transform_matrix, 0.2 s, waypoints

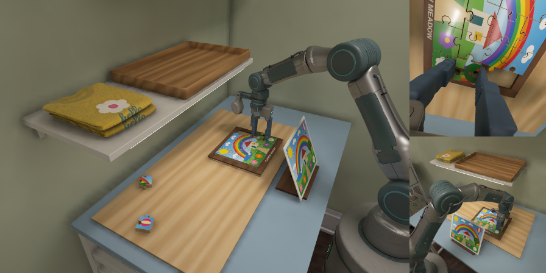R 621 -110 42, 0 0 -100, 97 24 0, 44. Base. Camera 45 783 694, 60 -59 -54, -71 -70 -1
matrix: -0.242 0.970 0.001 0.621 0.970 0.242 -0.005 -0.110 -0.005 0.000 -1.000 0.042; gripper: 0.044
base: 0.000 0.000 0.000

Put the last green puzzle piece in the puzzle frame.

matrix: -0.242 0.970 0.001 0.621 0.970 0.242 -0.004 -0.110 -0.005 0.000 -1.000 0.042; gripper: 0.057
